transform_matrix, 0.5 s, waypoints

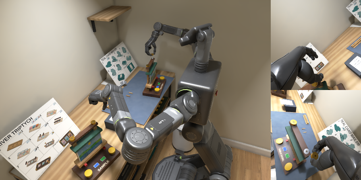R 463 -473 1132, -19 0 -98, 73 67 -15, 19, tips 15 29 124, 23 61 124, 7 64 126, -10 43 56, -22 42 50. L 457 284 1176, 26 -5 -96, -94 20 -26, 55, tips 15 -12 124, 24 -82 125, 7 -82 125, -10 -40 66, -22 -39 60. Base. Camera -129 891 1860, 40 -70 -59, -89 -45 -7
right matrix: -0.661 0.725 -0.193 0.463 0.740 0.673 -0.004 -0.473 0.127 -0.146 -0.981 1.132; gripper: 0.019; thumb: 0.015 0.029 0.124; index: 0.023 0.061 0.124; middle: 0.007 0.064 0.126; ring: -0.010 0.043 0.056; little: -0.022 0.042 0.050
left matrix: -0.204 -0.944 0.258 0.457 -0.979 0.198 -0.051 0.284 -0.003 -0.263 -0.965 1.176; gripper: 0.055; thumb: 0.015 -0.012 0.124; index: 0.024 -0.082 0.125; middle: 0.007 -0.082 0.125; ring: -0.010 -0.040 0.066; little: -0.022 -0.039 0.060
base: 0.000 0.000 0.000

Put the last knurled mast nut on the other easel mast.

right matrix: -0.768 0.584 -0.263 0.451 0.612 0.790 -0.032 -0.442 0.189 -0.185 -0.964 1.152; gripper: 0.005; thumb: 0.015 0.039 0.121; index: 0.023 0.058 0.123; middle: 0.006 0.057 0.123; ring: -0.011 0.043 0.056; little: -0.022 0.042 0.051
left matrix: -0.204 -0.944 0.259 0.458 -0.979 0.197 -0.052 0.285 -0.002 -0.264 -0.965 1.176; index: 0.023 -0.082 0.125; middle: 0.007 -0.083 0.125; little: -0.021 -0.039 0.060
